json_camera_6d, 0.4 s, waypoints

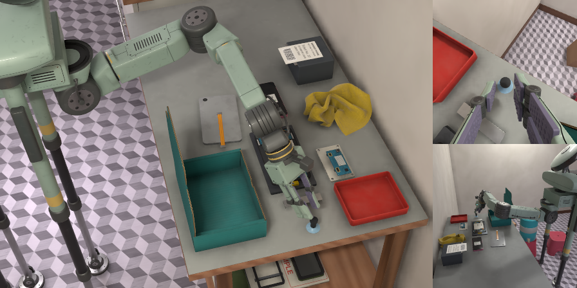R 218 149 1534, 45 83 32, -70 55 -46, 28. Base. Camera 1303, -5 -68 -73
{"arm": {"position": [0.218, 0.149, 1.534], "rotation": [0.558, 0.012, -0.829, -0.695, 0.552, -0.460], "gripper": 0.028}, "base": [0.000, 0.000, 0.000]}

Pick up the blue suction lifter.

{"arm": {"position": [0.232, 0.183, 1.550], "rotation": [0.559, 0.006, -0.829, -0.696, 0.548, -0.465], "gripper": 0.031}, "base": [0.000, 0.000, 0.000]}
